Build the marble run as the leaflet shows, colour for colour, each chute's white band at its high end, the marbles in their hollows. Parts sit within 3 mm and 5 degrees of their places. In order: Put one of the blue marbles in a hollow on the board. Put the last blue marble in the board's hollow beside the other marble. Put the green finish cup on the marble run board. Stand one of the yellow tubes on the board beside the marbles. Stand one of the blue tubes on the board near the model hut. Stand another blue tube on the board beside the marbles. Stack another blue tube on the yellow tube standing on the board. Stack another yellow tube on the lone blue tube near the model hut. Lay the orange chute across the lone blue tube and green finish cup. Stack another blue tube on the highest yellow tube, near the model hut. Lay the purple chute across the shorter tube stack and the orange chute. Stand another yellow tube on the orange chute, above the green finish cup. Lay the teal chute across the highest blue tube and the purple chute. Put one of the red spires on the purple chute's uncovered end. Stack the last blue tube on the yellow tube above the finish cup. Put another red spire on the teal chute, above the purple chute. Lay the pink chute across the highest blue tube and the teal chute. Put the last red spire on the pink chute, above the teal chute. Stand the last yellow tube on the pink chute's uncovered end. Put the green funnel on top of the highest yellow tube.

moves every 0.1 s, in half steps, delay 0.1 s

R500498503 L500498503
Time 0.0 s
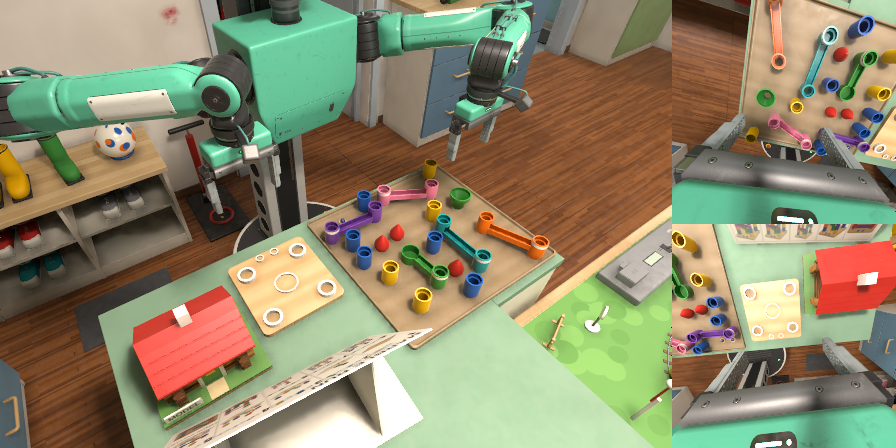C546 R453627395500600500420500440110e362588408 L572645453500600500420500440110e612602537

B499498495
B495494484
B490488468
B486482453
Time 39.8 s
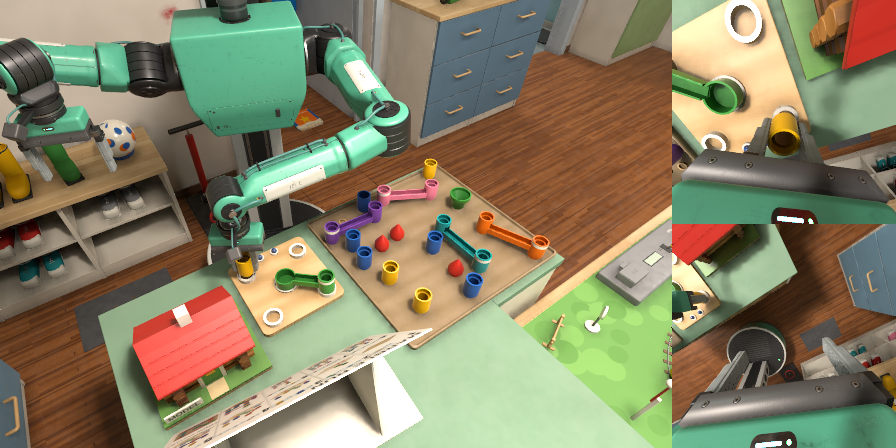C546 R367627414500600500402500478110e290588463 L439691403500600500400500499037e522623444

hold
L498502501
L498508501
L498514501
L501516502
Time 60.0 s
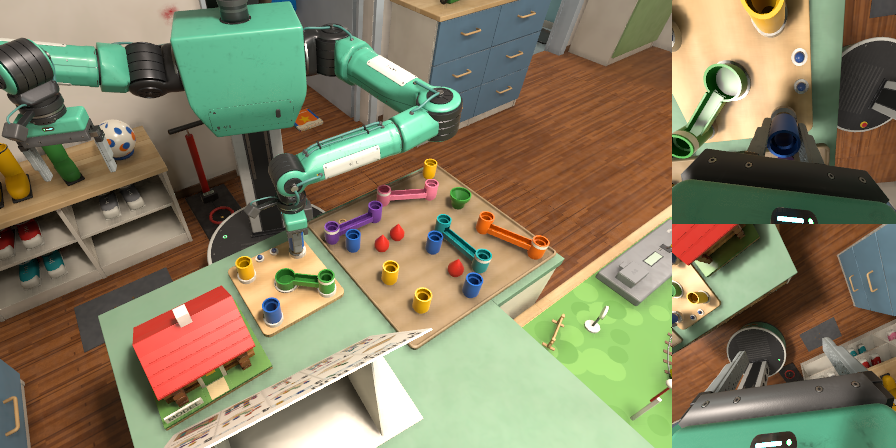C546 R367627414500600500402500478110e290588463 L468692422500600500474500597037e553624460

hold
L502502503
L502508503
L501514502
L501516502
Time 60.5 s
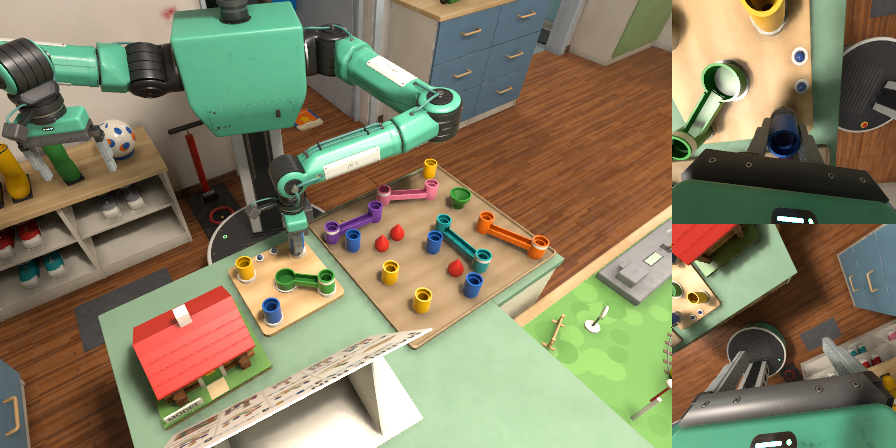C546 R367627414500600500402500478110e290588463 L468693422500600500474500597037e553625460

L501514502
L501510502
hold
hold
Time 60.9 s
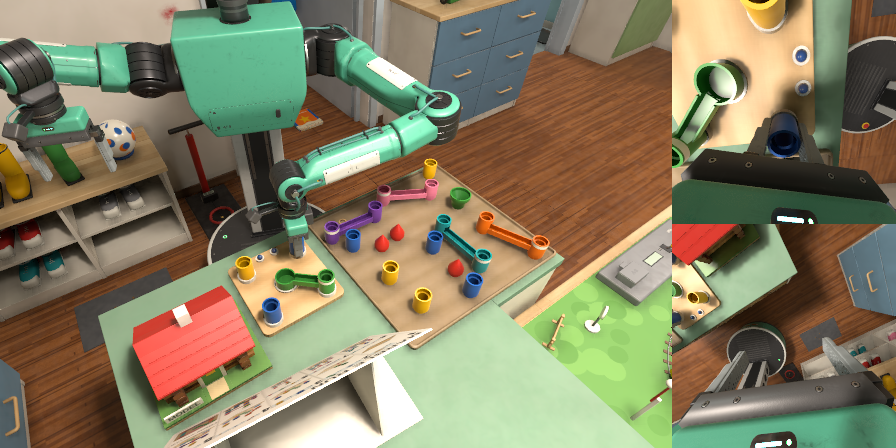C546 R367627414500600500402500478110e290588463 L468695422500600500474500597037e552626460

hold
L501502502500500500517
hold
hold
hold
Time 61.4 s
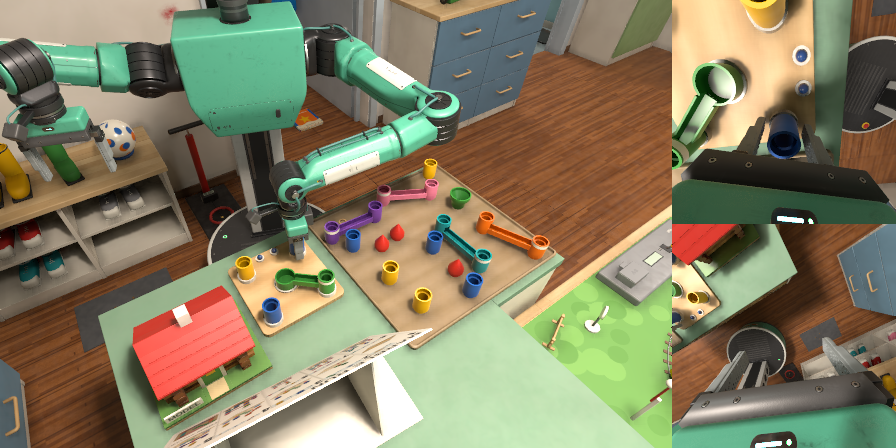C546 R367627414500600500402500478110e290588463 L468696422500600500474500597054e552626460

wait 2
L501480502
L504458502500502500500
L518436504500516500500e514462509
L535428506500534500500e527456520
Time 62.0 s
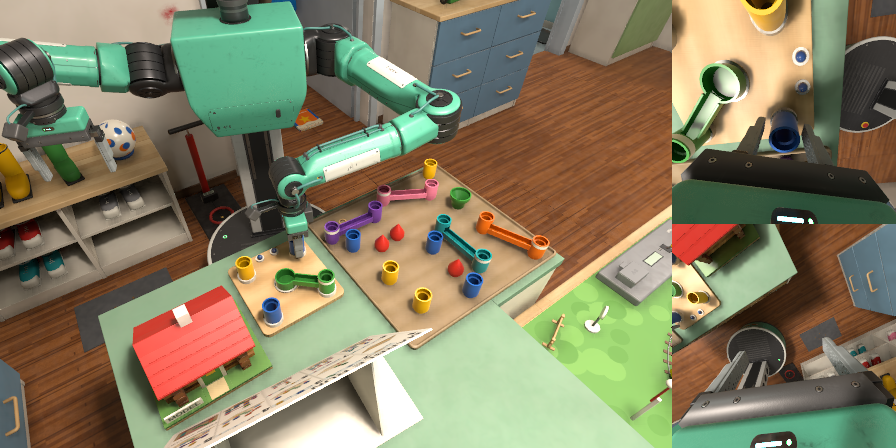C546 R367628414500600500402500478110e290588463 L469690422500600500476500597054e554622461

Re503494498 L560442510500548500500e545466536
L584466512500556500500
L596490515500562500500
L598502514500562500500
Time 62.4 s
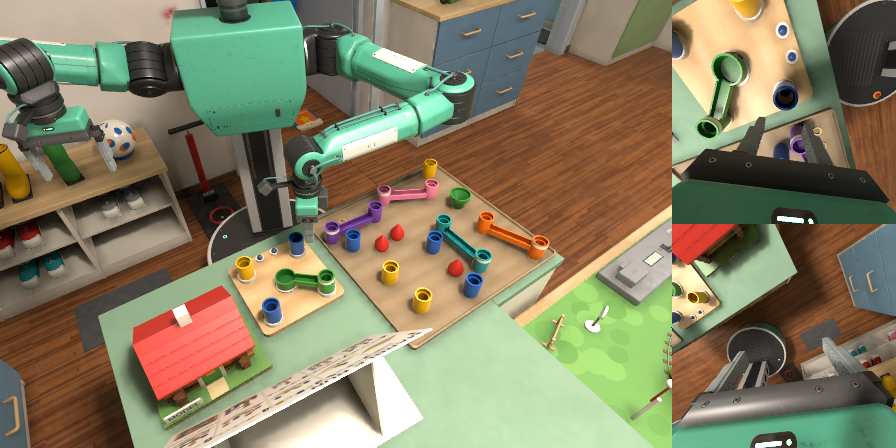C546 R367628414500600500402500478110e290587463 L483680423500600500512500599054e566617471

L591510514502554499500
L578510511502542499500
L556508508500524500500e529502538
Re502502496 L535508506e517498522
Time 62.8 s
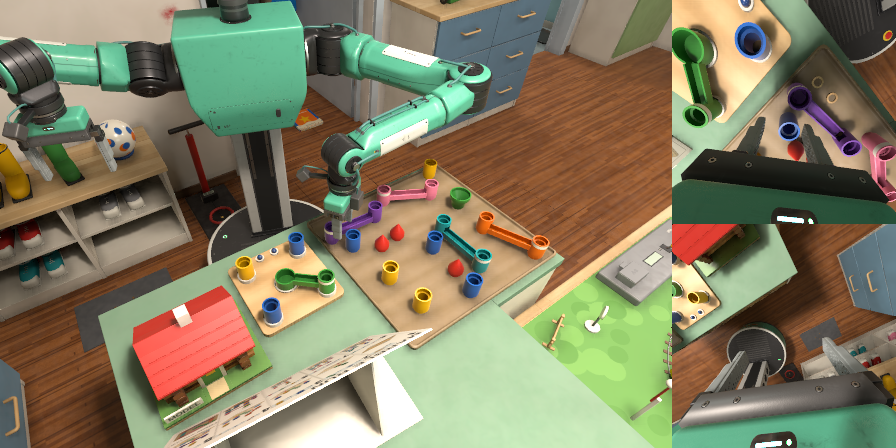C546 R367627414500600500402500478110e290587463 L501682425500600500546500589054e575619483

L515504504
L504500502
hold
hold
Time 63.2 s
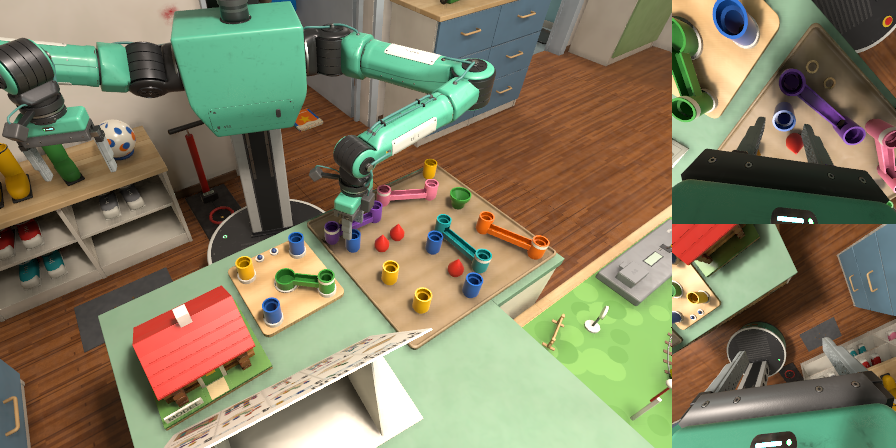C546 R367627414500600500402500478110e290588463 L504683426500600500547500588054e576618484

L501518502500500500503
L503540500
L504558502
L501562502
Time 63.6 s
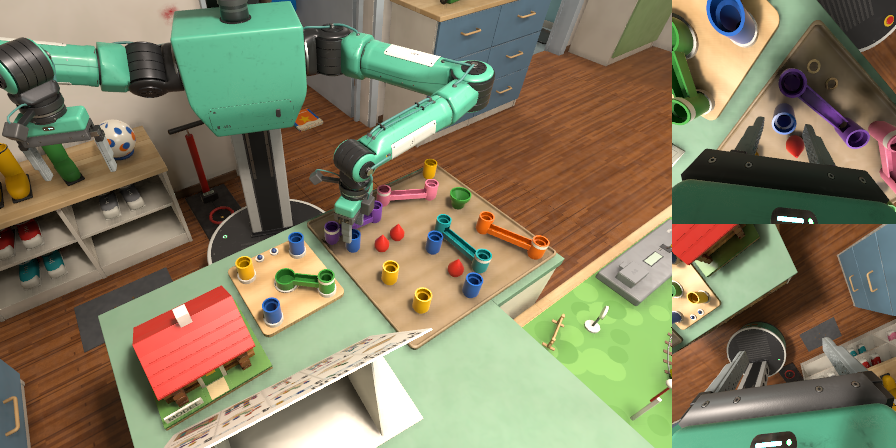C546 R367627414500600500402500478110e290588463 L504689425500600500547500588057e576622484

L500544503
L500520503499500498469
L500508503
L500504503
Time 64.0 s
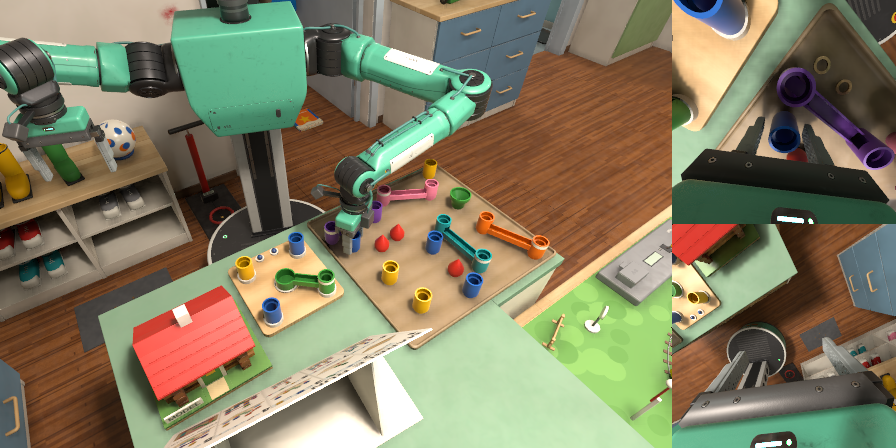C546 R367627414500600500402500478110e290588463 L504697426500600500547500588037e575625483

hold
hold
L500482503501500502490
L498458501
L492424499500494500500e498462494
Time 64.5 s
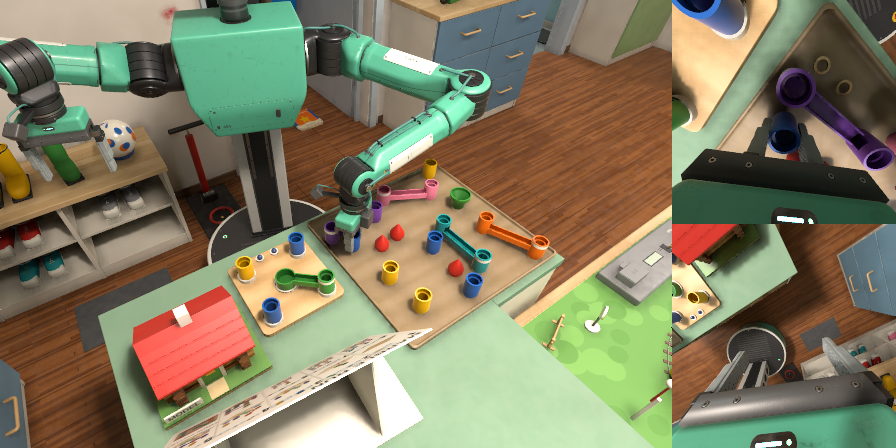C546 R367628414500600500402500478110e290588463 L504696426500600500547500588037e575625483

Re503496498 L481402494500486500500e492452486
L460400487500478500500e476456468
L437414480500472500500e459462449
L418438471500470500500e442466433
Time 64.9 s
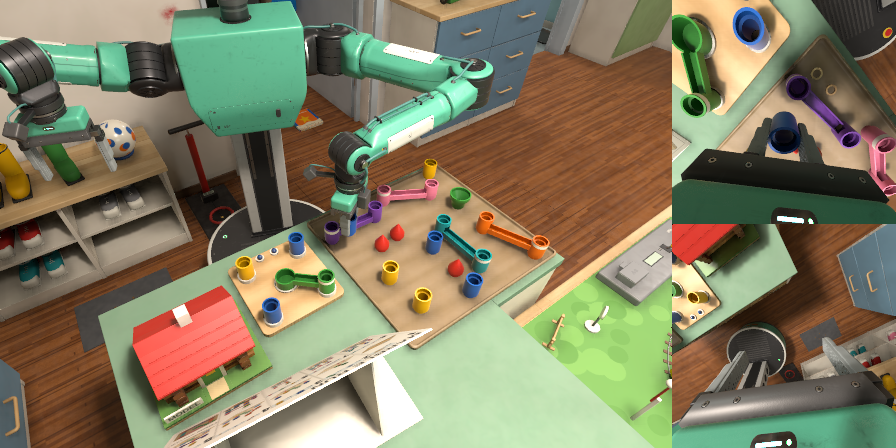C546 R367627414500600500402500478110e290587463 L498676424500600500536500593037e571614478

L405460467500470500500
L398482464500470500500
L396494466498470501500
L396500466498470501500
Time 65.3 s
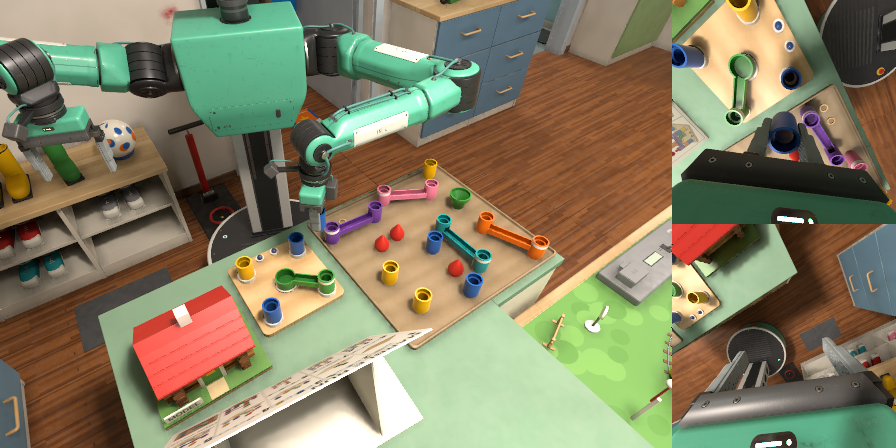C546 R367627414500600500402500478110e290587463 L477669416500600501514499599037e555611462

L395500464498470501500e406498435
L395502464497470500500e404492442
L396502466497472500500
L407508470498480501500
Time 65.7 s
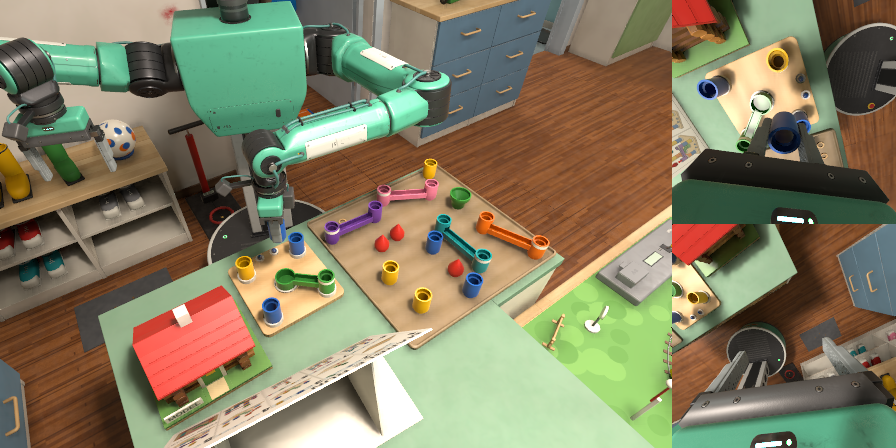C546 R367628414500600500402500478110e290587463 L455669408501600500492500600037e535610450

L421512475498486501500
L448514481
L473514490
L490508497
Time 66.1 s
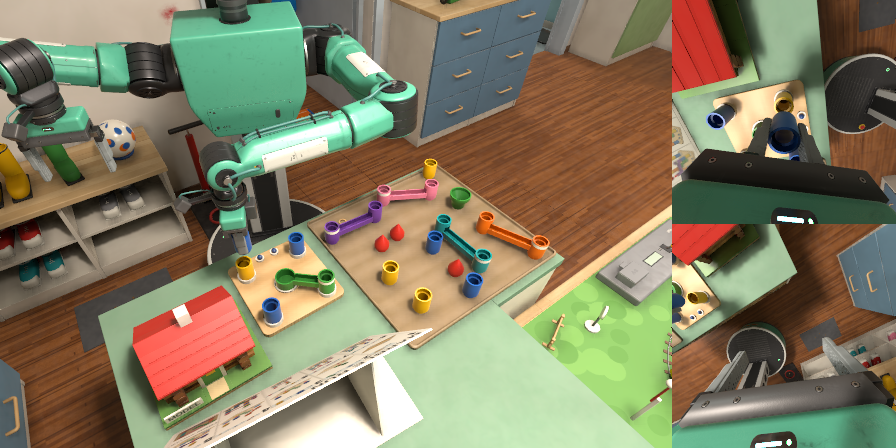C546 R367628414500600500402500478110e290587463 L440672403501600500483500599037e523613445

hold
hold
hold
L502510503
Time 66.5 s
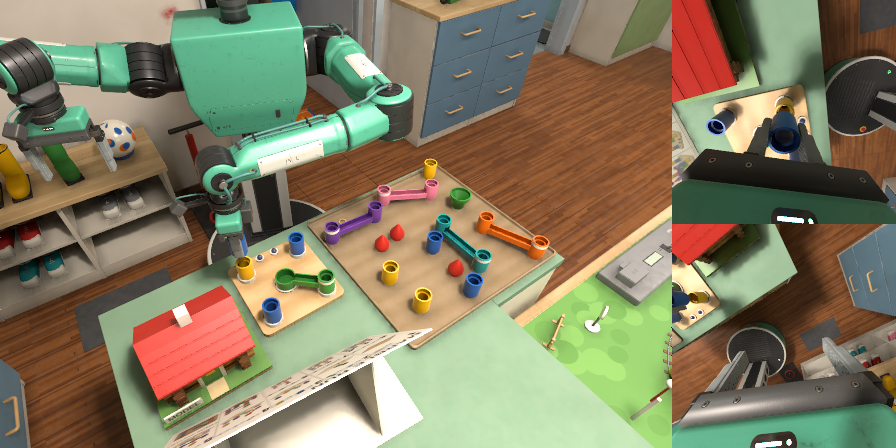C546 R367627414500600500402500478110e290587463 L439673403500600499484501599037e523613445

L504522505
L504528505e499514498
L502524503e496508498
L501516502
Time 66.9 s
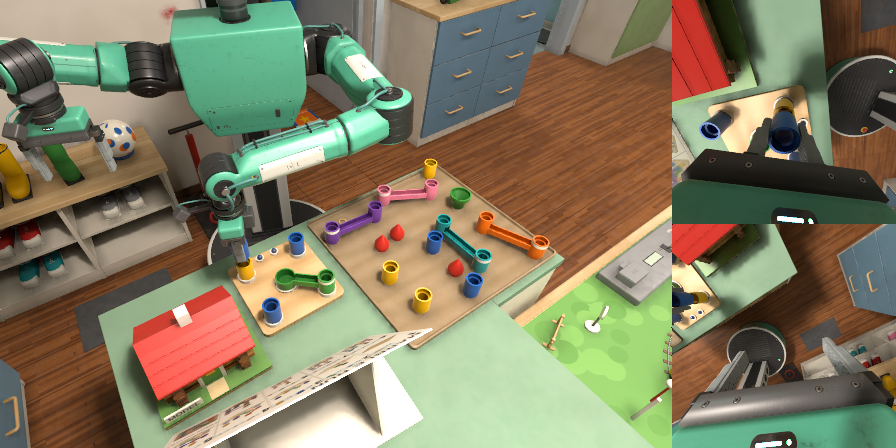C546 R367627414500600500402500478110e290587463 L439678403500600500484500599037e523615444

hold
L501500502
hold
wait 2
L501502502
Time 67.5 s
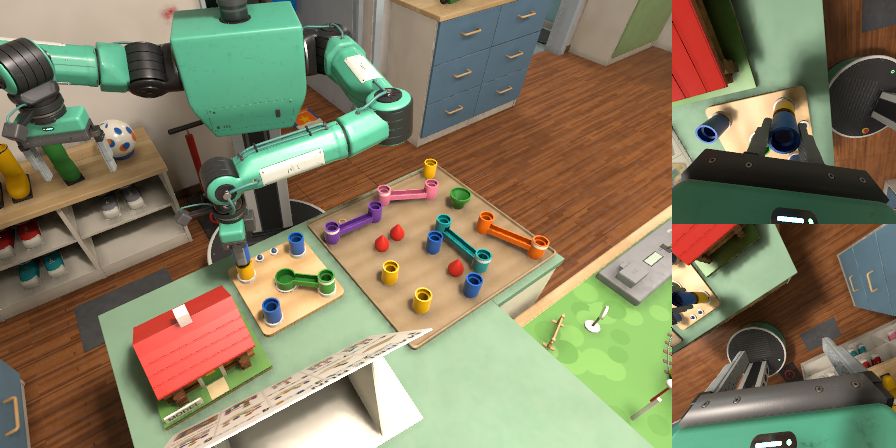C546 R367627414500600500402500478110e290587463 L439679403500600500484500599037e523616444

L500506503
L500512503
L501514502
L501512502
